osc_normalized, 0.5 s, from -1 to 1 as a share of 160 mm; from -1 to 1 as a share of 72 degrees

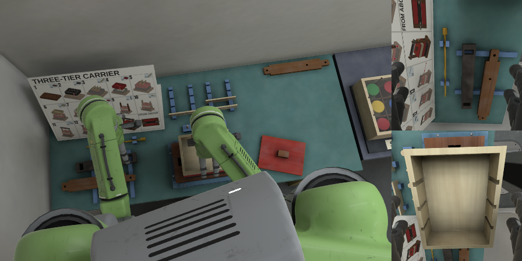R 309 -53 208, 0 0 -100, -100 1 0, 126, tips 18 -78 145, 18 76 146, -18 76 146, -18 -76 145. L 391 210 173, 0 0 -100, -100 0 0, 126, tips 18 74 147, 18 -74 147, -18 -74 147, -18 74 147. Base. Camera 94 4 1235, 26 -3 -96, -15 -99 -1

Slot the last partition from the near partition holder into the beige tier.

[0.393, 0.104, 0.124, 0.000, 0.000, 0.000, -0.53, 0.000, 0.105, 0.005, 0.000, -0.121, 0.002, 0.000, -0.124, 0.005, 0.000, 0.129, 0.004, 0.001, 0.001, 0.000, 0.000, 0.000, 0.000, -1.00, 0.000, 0.000, 0.000, 0.000, 0.000, 0.000, 0.000, 0.000, 0.000, 0.000, 0.000, 0.000, 0.000, 0.000, 0.000]
